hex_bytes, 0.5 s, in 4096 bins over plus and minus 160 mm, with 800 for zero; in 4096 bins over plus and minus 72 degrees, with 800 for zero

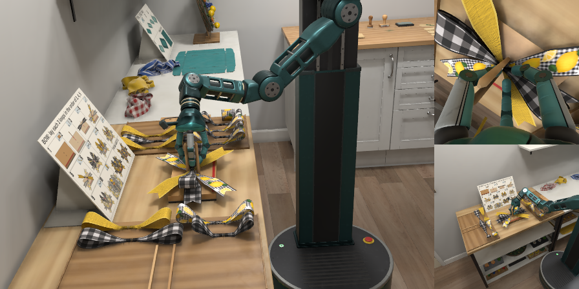R -126 705 1398, -2 95 -30, 0 30 95, 21, tips 0 -19 152, 16 9 152, -16 9 153. Base. Camera 1633, -3 42 90, 100 7 0

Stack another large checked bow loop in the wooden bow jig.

8277D14FB80380C7F6DC2800800800800800800800800800800800800
